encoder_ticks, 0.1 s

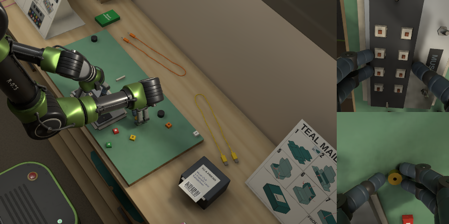R joints 5 7 74 41 -80 86, 503 -184 39, 0 0 -100, -14 -99 0, 18, tips 0 -18 146, 12 17 147, -12 17 147. L joints -47 -1 85 -32 -59 -123, 403 -52 56, -1 -1 -100, 100 -1 -1, 48, tips 0 33 145, 12 -32 146, -12 -32 146. Torso joints 804. Base. Camera -6 -851 1215, 42 42 -80, 80 -60 10
2100,2124,2886,2509,1135,3031,18,0,-18,146,12,17,147,-12,17,147,1514,2039,3018,1681,1377,653,48,0,33,145,12,-32,146,-12,-32,146,804,0,0,2048

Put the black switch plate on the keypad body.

2100,2123,2885,2509,1137,3029,9,0,-13,146,12,12,147,-12,12,147,1515,2039,3026,1684,1370,648,51,0,35,145,12,-33,147,-12,-32,147,804,0,0,2048
